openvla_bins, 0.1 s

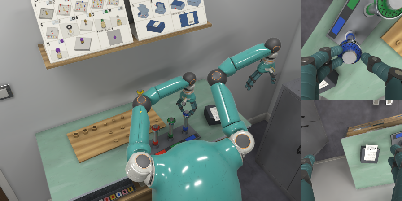R 576 -86 1541, 1 74 67, -96 18 -19, 126, tips 0 -75 146, 12 74 147, -12 74 147. L 205 60 1698, 1 74 67, -90 -28 32, 31, tips 0 25 146, 12 -24 147, -12 -23 147. Base. Camera 1376, -1 -74 -67

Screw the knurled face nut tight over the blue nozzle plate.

128 128 128 128 128 128 255 128 128 128 128 128 128 128 128 128 128 128 128 128 97 101 64 128 128 128 128 128 128 128 128 128 128 128 128
